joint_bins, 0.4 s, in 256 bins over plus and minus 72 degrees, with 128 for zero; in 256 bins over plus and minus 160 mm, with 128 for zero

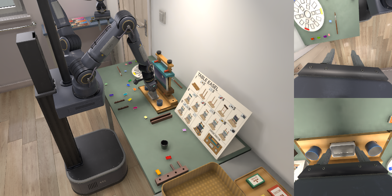R joints -10 49 -18 112 -32 11 28, 463 -209 39, 19 0 -98, 0 100 0, 77. L joints -54 -10 -57 109 -29 77 79, 334 335 330, 1 0 -100, -96 26 -1, 54. Torso joints 573. Base. Camera -22 -1257 911, 31 73 -62, 91 -41 -4

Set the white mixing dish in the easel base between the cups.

128 129 128 128 128 127 128 165 128 128 128 128 128 128 128 125 128 128 128 128
